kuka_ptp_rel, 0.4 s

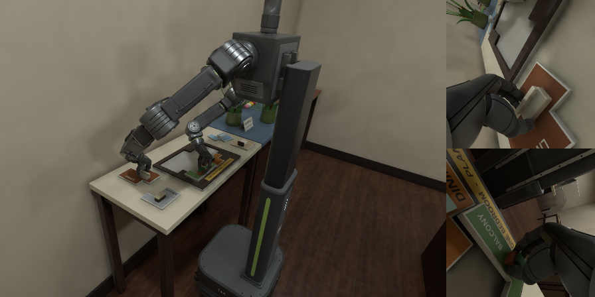R joints 36 -1 -92 65 90 -67 -132, 220 140 53, -8 42 -91, -100 -3 7, 15, tips 13 24 104, 21 51 105, 6 52 105, -8 36 47, -18 36 42. L joints 31 51 -71 68 115 -32 -115, 449 307 28, 33 9 -94, -3 100 9, 21, tips 13 -21 104, 20 -55 105, 5 -55 105, -9 -35 47, -18 -35 43. Torso joints 921. Base. Camera -329 949 712, 43 -77 -48, -85 -52 8

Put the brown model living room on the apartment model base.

R: PTP_REL {A1 -0.73, A2 -1.07, A3 0.06, A4 -2.87, A5 0.08, A6 0.23, A7 -1.93}
R: GRIP(0.0)
L: PTP_REL {A1 -0.03, A2 0.01, A3 0.04, A4 -0.02, A5 0.05, A6 -0.02, A7 -0.07}
L: GRIP(6.7)
